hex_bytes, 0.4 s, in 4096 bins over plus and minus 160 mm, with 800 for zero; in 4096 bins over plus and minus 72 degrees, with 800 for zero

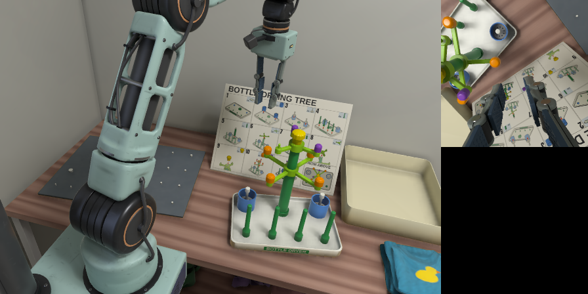R 145 409 835, 0 100 -1, -81 1 59, 30. Base. Camera 747, 3 57 82, 100 -5 0

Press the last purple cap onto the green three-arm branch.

8A3C34A418047FE6FDC87800800800
